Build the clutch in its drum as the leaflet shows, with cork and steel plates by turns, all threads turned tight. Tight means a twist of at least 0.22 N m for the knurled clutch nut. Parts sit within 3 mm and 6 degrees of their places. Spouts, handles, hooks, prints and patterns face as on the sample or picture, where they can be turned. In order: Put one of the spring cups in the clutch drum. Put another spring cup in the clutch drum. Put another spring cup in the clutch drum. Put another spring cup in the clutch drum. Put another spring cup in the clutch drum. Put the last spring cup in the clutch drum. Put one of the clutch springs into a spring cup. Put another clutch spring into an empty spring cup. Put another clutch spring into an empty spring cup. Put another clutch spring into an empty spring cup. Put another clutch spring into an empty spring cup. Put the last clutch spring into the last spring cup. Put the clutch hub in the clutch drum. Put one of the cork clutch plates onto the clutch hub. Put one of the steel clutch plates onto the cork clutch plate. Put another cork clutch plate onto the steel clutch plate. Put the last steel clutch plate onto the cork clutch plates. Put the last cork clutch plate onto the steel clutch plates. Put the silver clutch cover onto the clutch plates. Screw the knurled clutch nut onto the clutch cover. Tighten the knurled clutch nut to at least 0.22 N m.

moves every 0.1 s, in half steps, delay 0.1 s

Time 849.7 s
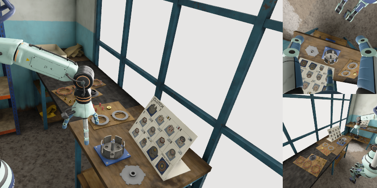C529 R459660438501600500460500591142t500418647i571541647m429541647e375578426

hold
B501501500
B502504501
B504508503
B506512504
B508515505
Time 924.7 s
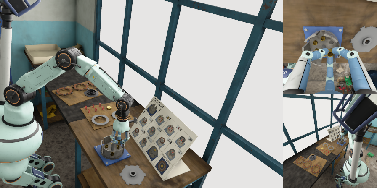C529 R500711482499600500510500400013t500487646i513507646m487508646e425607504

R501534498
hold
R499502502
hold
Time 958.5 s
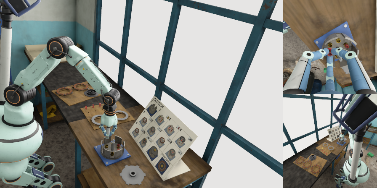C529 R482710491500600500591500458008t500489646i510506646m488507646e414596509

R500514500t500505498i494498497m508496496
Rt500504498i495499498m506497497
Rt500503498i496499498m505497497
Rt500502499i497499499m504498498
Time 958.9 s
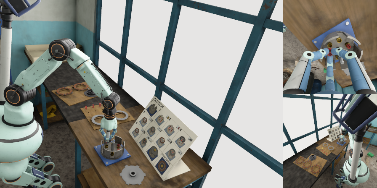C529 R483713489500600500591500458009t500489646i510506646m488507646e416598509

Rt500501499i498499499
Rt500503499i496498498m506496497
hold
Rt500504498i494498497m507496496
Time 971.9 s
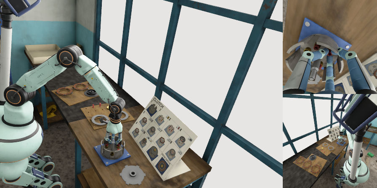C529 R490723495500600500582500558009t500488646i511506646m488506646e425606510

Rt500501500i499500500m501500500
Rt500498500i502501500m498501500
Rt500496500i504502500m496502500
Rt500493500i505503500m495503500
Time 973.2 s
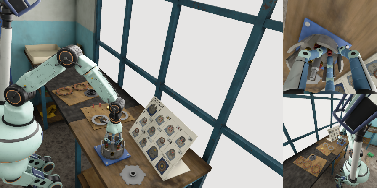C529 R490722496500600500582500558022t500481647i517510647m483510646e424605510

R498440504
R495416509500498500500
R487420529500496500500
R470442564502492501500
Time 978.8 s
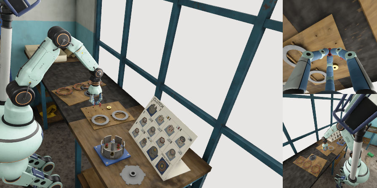C529 R447718584500600501538500592008t500488646i510505645m489506646e399593545

R541482404500490500500
R541484406498490499500t500509496i489495494m512493493
R541484406498488499500t500510495i488494493m513492492
R540482405498486499500m514492492
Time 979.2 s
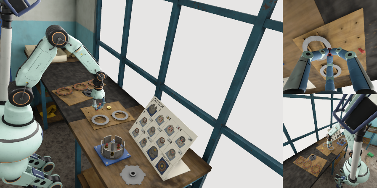C529 R455714565500600501532499595007t500488645i509505645m489506646e399591538

R541484404498486499500
R542484405498486499500
R541482406500486500500t500509495m513493492
R540482405499486502500
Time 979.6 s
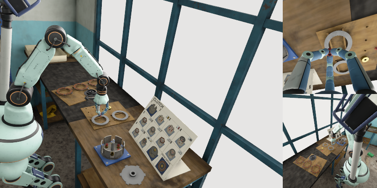C529 R464710544500600501521499598007t500488645i509505645m489506646e400589530

R541484404497486501500
R541484406498486499500
R541484406498486499500
R541484406498486499500m514492492
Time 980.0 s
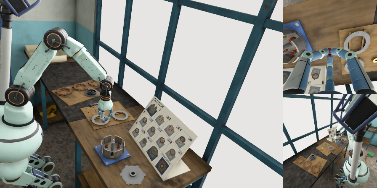C529 R473706521500600501509499600007t500488645i510505645m489506646e405590521

R542484405498486499500
R541484406500486500500
R541484404500488500500
R540486405498488499500
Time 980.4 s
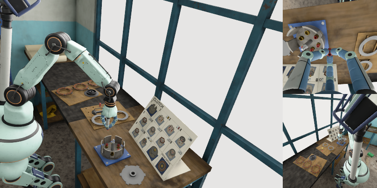C529 R481703502499600501500499600007t500488645i510505645m489506646e409592515

R541490406498490499500
R542496405498490499500
R537518420498492499500
R524548447
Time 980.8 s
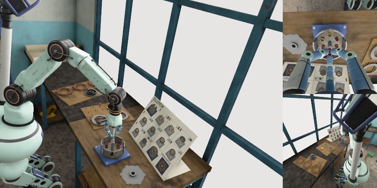C529 R491703479500600500491500600007t500488645i510505645m489506646e418600504

R512560474498498499500
R504550493
R500530500
R497514501
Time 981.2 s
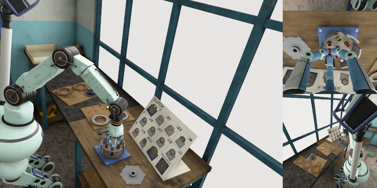C529 R492712476500600500490500600007t500488645i510505645m489506646e422604502

R500504500
hold
hold
Ri487495493m514492491
hold
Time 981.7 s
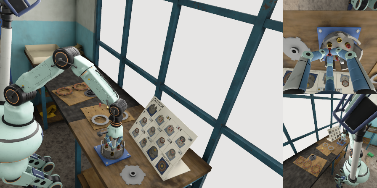C529 R492714476500600500490500600007t500488645i510505645m489506646e423605501

hold
R498518499504500497500
R496534498506500497500
R499532497
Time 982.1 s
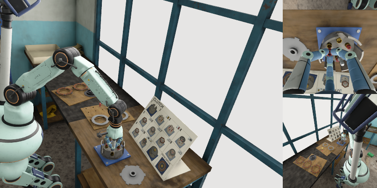C529 R492716476501600501490499600007t500488645i509506645m489506645e423605501

R500524500
R500518500
R500514500
R500514500
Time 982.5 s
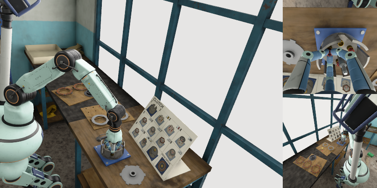C529 R492722476501600502490498600007t500488645i509506645m489506645e426608500

R500514500
R500510500
hold
hold
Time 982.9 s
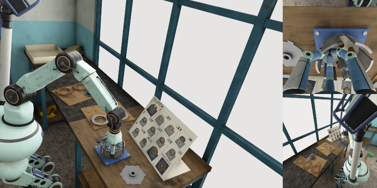C529 R492724476501600502490498600007t500488645i509506645m489506645e426609500

hold
Rt500505498i494497497m507496496
Rt500499500i499500500m501500500
Rt500498500i502501500m498501500
Rt500496500i503502500m497502500
Ri503502500m497502500
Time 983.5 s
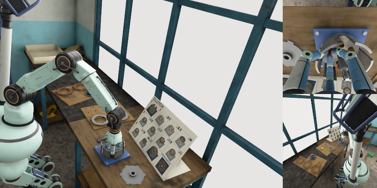C529 R492724476501600502490498600011t500486646i511506646m487507646e426609500

Rm498501500
Rt500498500i503502500m498501500
Rt500498500i503502500
hold
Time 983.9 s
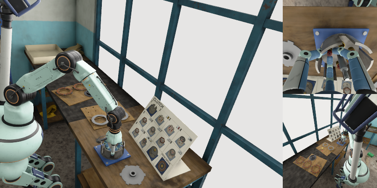C529 R492724476501600502490498600018t500483646i514508646m485509646e426609500

hold
hold
hold
R500488500m499501501
R500466500
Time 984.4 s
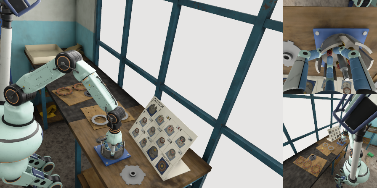C529 R492723476501600502490498600020t500482646i516510646m485509646e426608500

R498438504
R497416510t500499501
R490418531499504502500
R480440566499508502500i501500501
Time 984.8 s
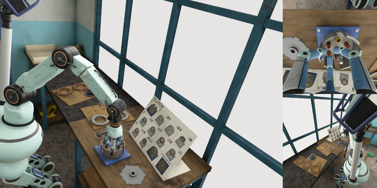C529 R492711477502600502490498600021t500482646i516510646m484510647e421603502

R472466594499510502500
R469490604499510502500
R468504605499510502500
R466508605499512502500
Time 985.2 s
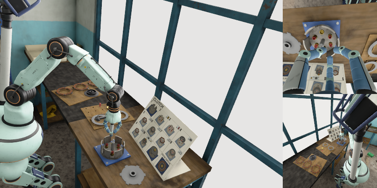C529 R486703495501600501497499600022t500481647i517510647m484510647e413595511

R466508605500514500500
R468508605500514500500
R468508605501514503500
R468508605501514503500
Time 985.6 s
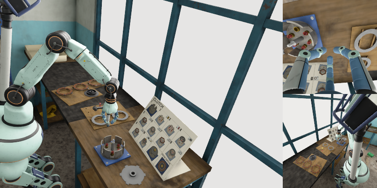C529 R478705521501600500509500600022t500481647i517510647m484510647e407592522

R467508603500514500500
R467508603500514500500
R466508605502514501500
R468508605502514501500
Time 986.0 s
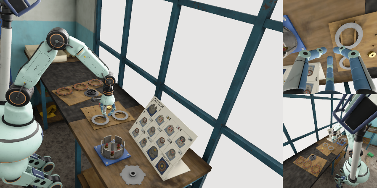C529 R472706541500600499518501598022t500481647i517510647m484510647e404591528

R469508604502514501500
R469508604502514501500
R467510603502514501500
R468510605501514498500
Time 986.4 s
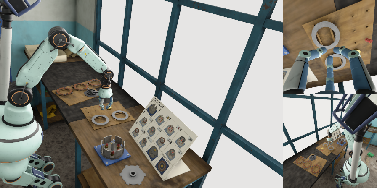C529 R465708565500600499529501596022t500481647i517510647m484510647e403592536

R468508605501512498500
R468510605502510501500
R470516598502510501500
R471524591502508501500
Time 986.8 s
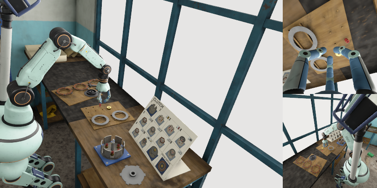C529 R458710588500600499537500593022t500481647i517510647m484510647e402596546

R478532566
R491538529502502501500
R499530506
R501514498
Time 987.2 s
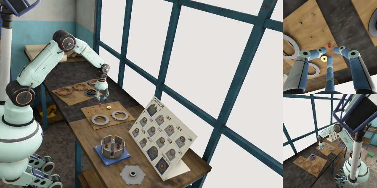C529 R454718602499600500541501591022t500481647i517510647m484510647e404602555

R501502498501500498500
hold
hold
hold
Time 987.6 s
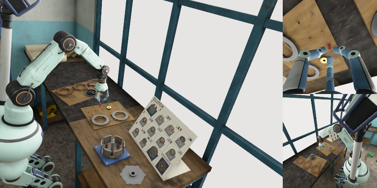C529 R454719602500600500541500591022t500481647i517510647m484510647e404602555

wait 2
R500518500
R500536500
R500538500
R501532498
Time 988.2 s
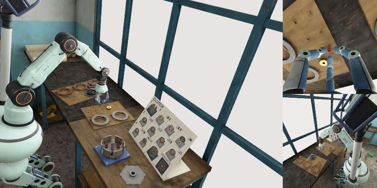C529 R454724602500600500541500591022t500481647i517510647m484510647e406604556

R499518497
hold
hold
hold
Rt500505500i495497500m504497500
